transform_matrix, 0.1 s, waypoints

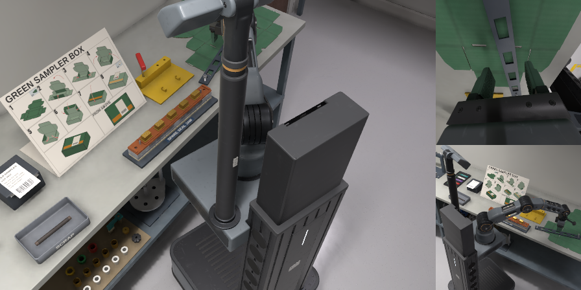R 586 -303 75, -1 1 -100, -86 -52 0, 58. Base. Camera -544 569 1168, 50 -38 -77, -59 -81 2
matrix: 0.516 -0.857 -0.008 0.586 -0.857 -0.516 0.005 -0.303 -0.009 0.005 -1.000 0.075; gripper: 0.058
base: 0.000 0.000 0.000

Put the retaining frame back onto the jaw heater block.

matrix: 0.509 -0.861 -0.003 0.586 -0.861 -0.509 0.003 -0.303 -0.004 0.001 -1.000 0.035
base: 0.000 0.000 0.001
